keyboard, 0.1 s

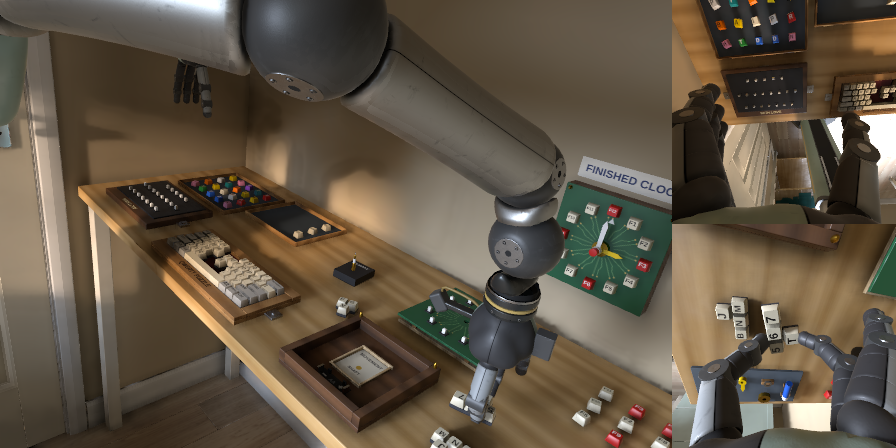R 245 437 513, 7 99 9, 55 -11 83, 29, tips 0 -25 145, 23 87 141, 0 22 146, -23 85 142. L -295 235 1176, 0 100 0, 53 0 -85, 126, tips 0 76 145, 23 -74 147, 0 -74 147, -23 -74 147. Base. Camera 1317, 5 39 92, 99 -12 0

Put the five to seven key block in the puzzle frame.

R> a16 r3 w16 q7 x15 index 0 -3 1 ring 0 2 -1
